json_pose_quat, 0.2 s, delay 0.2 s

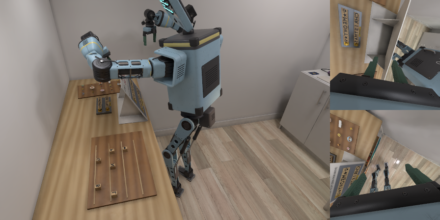R 480 -184 356, 0 0 -100, 0 -100 0, 110. L 419 306 314, -31 -35 -88, -58 -67 47, 40. Base. Camera -605 1150 849, 47 -68 -56, -81 -58 2
{"right": {"position": [0.480, -0.184, 0.356], "rotation": [0.001, -1.000, 0.000, 0.000], "gripper": 0.110}, "left": {"position": [0.419, 0.306, 0.314], "rotation": [0.225, 0.910, -0.338, -0.084], "gripper": 0.040}, "base": [0.000, 0.000, 0.000]}

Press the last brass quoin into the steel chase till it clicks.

{"right": {"position": [0.480, -0.185, 0.357]}, "left": {"position": [0.393, 0.273, 0.290], "rotation": [0.240, 0.906, -0.337, -0.091]}}
